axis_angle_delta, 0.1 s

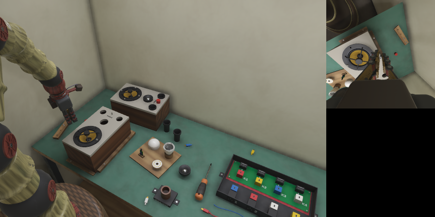R 373 340 201, 16 16 -97, 26 94 20, 7. Base. Camera -30 -477 954, 61 45 -65, 59 -81 0

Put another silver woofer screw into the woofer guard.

position: -0.4 -2.0 -1.2; rotation: -0.32 0.06 0.94 20.6; gripper: 0.0
base: 0.0 0.0 0.0
